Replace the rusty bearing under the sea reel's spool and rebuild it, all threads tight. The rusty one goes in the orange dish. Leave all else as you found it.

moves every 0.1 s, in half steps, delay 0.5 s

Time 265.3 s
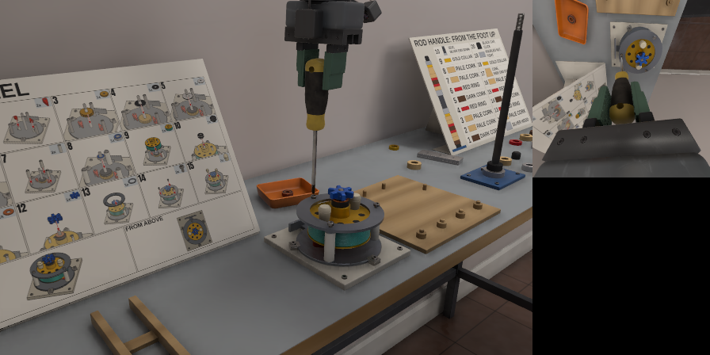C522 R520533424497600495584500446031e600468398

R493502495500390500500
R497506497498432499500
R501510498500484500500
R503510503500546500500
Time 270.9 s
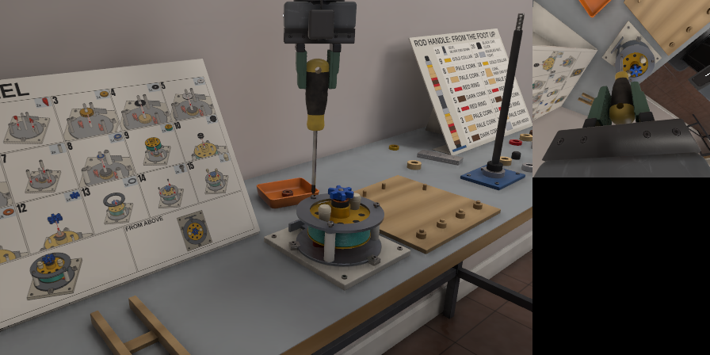C522 R518533424501600495598500520031e596470399

R503508503500546500500
R505504504500596500500
R507504505500616500500
R507504503500618500500
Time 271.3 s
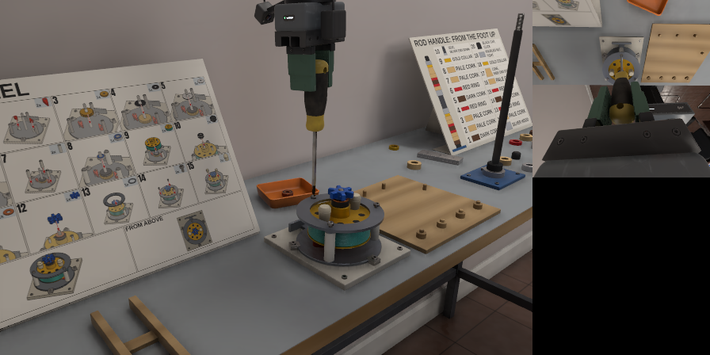C522 R517533423505600497558500581031e594472399

R508504501498618499500
R508504501498618499500
R507502499498618499500
R506502496500618500500
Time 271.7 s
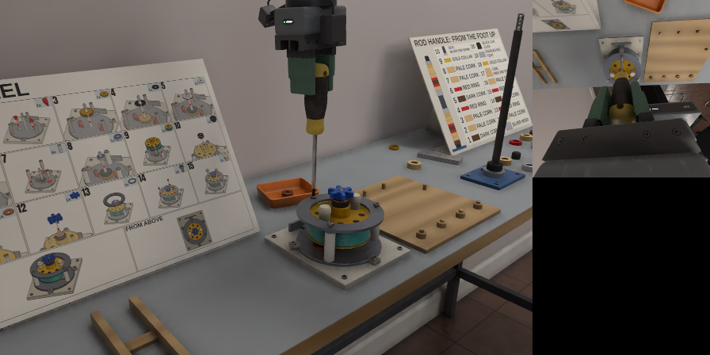C522 R517534424502600495584500554031e596471399

R507502494500618500500
R505504493500618500500
R503504493498618499500
R501502492500618500500
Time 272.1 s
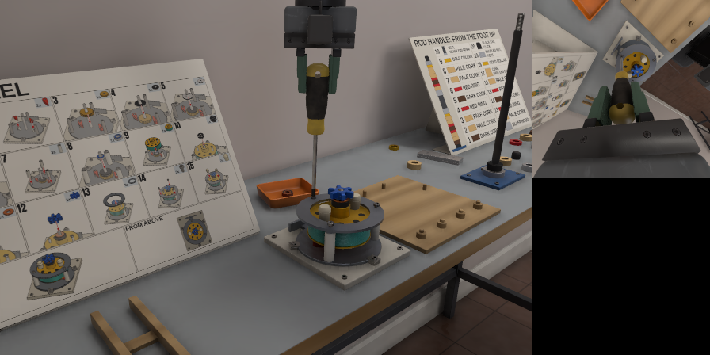C522 R519535424498600495595501469031e599468398

R499502491500618500500
R497502492497618501500
R496504494497618501500
R494504493500618500500
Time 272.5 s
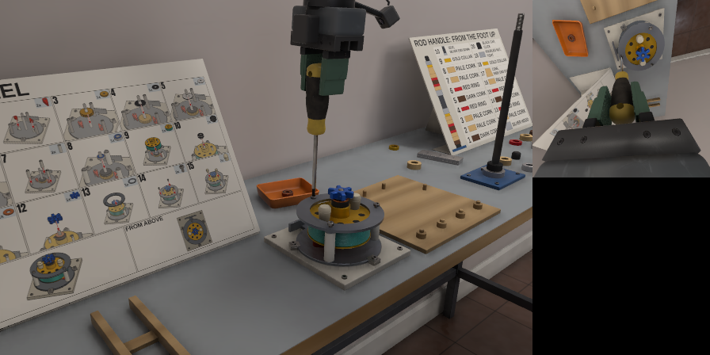C522 R521535423495600498546501411031e601467397

R492504494500618500500
R491504496500620500500
R492504499499620502500
R491504501499618502500
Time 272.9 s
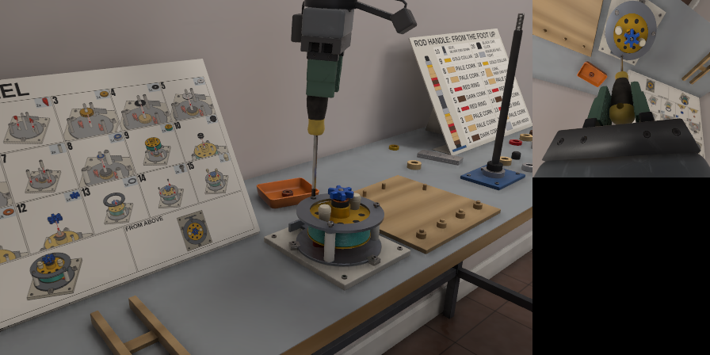C522 R520535421496600503449501414031e601466395

R492504503500618500500
R492504503500610500500
R497504503500568500500
R499504502500524500500
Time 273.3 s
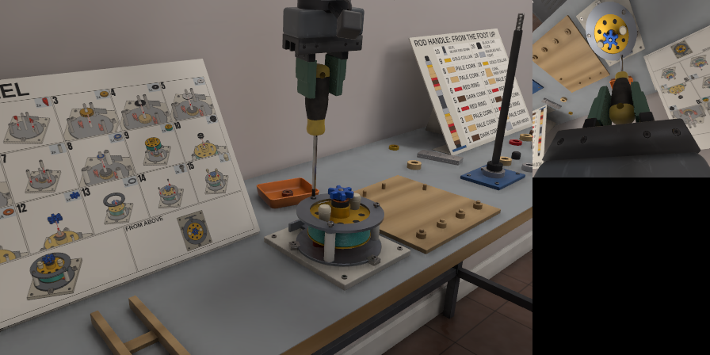C522 R519535420500600506401501486031e598468395

hold
hold
R500496500500494500500
R500490500500480500500
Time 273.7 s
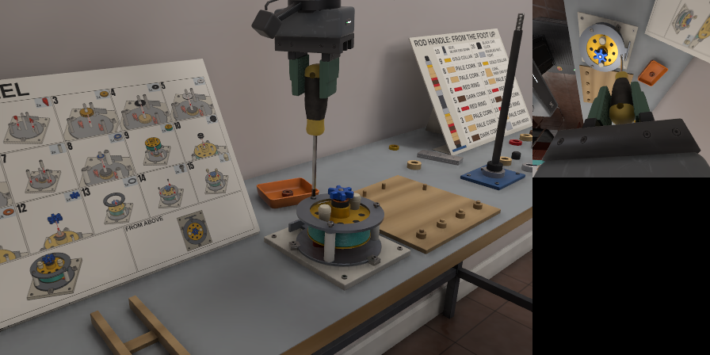C522 R517535420504600504422501563031e595470396

R503488497500442500500
R508492497500404500500
R509496499500386500500
R509500499500384500500
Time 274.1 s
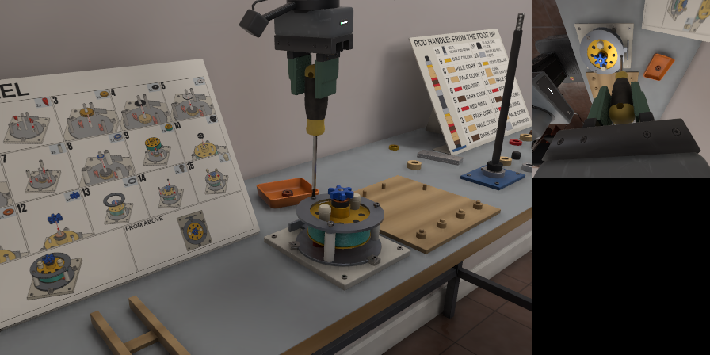C522 R517535420504600504425501566031e596470396

R508500501500384500500
R507498503500382500500
R507498505500382500500
R506500507502384501500
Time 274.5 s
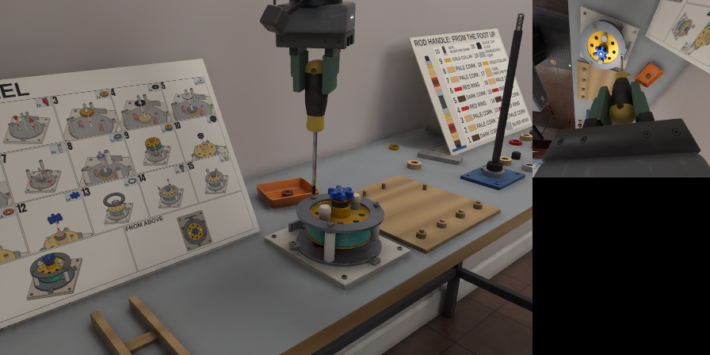C522 R518533420502600505405501531031e597469395

R505500509502384501500
R502500510500382500500
R501500509500382500500
R499500508500384500500
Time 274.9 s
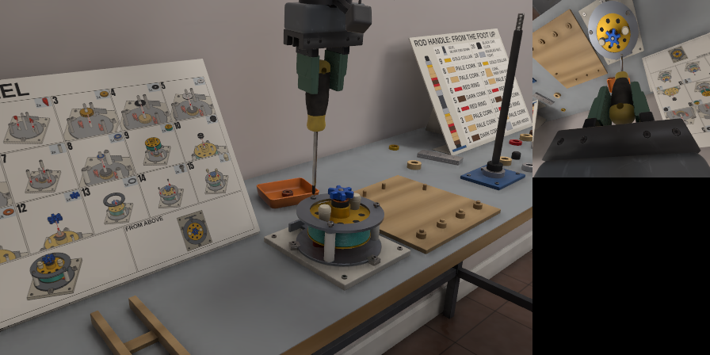C522 R520533420497600504423501437031e601466395

R497500507502384501500
R495500507502382501500
R493500506500382500500
R491498505500384500500
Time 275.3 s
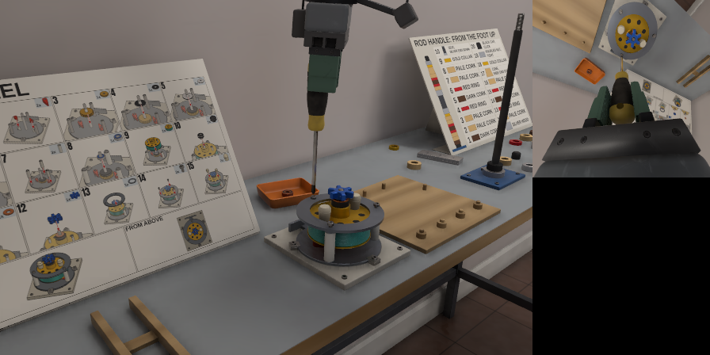C522 R521533422495600500500500400031e602466396

R492500503502384501500
R494500500502382501500
R493500497500382500500
R493500497500382500500
